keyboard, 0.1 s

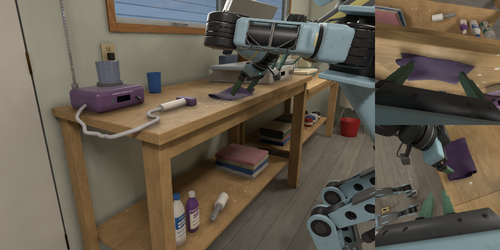R 380 85 1120, -45 86 -26, -69 -14 71, 20. L 223 174 1069, -41 82 40, -71 -1 -70, 110. Camera 1064, -1 28 96, 100 4 0

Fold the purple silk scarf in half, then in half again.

L> d1 f2 s1
